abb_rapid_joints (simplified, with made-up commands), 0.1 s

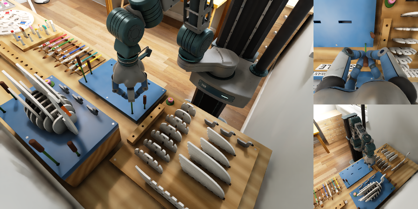R joints 48 -39 7 108 1 65 -55, 506 -181 999, -1 0 -100, 71 70 -1, 8, tips 0 -13 156, 13 0 156, 0 13 157, -14 0 156. Torso joints 583. Base. Camera 802 110 1491, -52 -31 -80, -59 81 7
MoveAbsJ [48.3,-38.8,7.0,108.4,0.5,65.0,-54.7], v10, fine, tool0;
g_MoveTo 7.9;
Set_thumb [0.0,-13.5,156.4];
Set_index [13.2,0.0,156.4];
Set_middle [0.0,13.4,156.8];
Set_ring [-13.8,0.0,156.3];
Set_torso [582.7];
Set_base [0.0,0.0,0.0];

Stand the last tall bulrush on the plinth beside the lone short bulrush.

MoveAbsJ [48.3,-38.8,7.0,108.5,0.5,65.0,-54.7], v10, fine, tool0;
g_MoveTo 12.9;
Set_thumb [0.0,-17.7,156.5];
Set_index [16.6,0.0,156.6];
Set_middle [0.0,16.7,156.9];
Set_ring [-18.0,0.0,156.4];
